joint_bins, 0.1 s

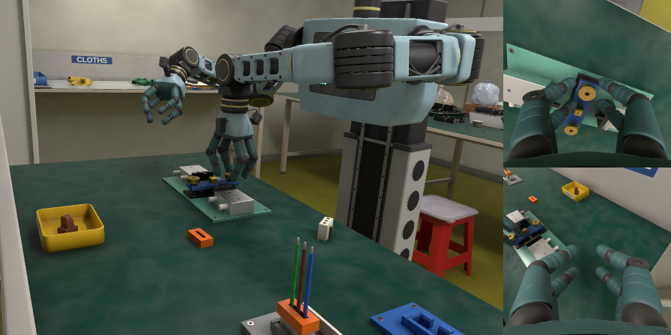R joints -42 47 50 130 94 -63 56, 406 -351 141, 65 48 -59, 59 -81 0, 24, tips 19 -20 131, 19 20 131, -19 21 131, -19 -20 131. L joints 88 3 -97 95 -93 83 -167, 363 -81 52, 0 0 -100, -18 98 0, 30, tips 19 23 131, 19 -23 131, -19 -23 131, -19 23 131. Torso joints 638. Base. Camera 934 649 319, -63 -73 -27, -77 64 6

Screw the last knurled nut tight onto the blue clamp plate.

128 128 128 128 128 128 128 56 128 128 128 128 128 128 128 128 128 128 128 128 132 130 133 130 133 133 145 67 128 128 128 128 128 128 128 128 128 128 128 128 128 128 128 128
